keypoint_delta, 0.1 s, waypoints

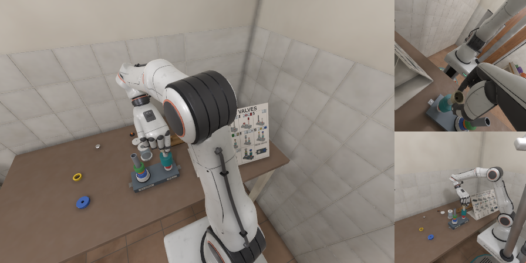R -144 530 434, 1 100 1, 52 0 -85, 22, tips 20 37 177, 21 95 178, 9 63 90, -14 59 80, -31 60 73. Base. Camera 738, 0 71 70, 100 0 0

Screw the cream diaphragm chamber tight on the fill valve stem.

R502501500480499490514499511t501498500i500503500m500499500r499499501l501500500 B500500500
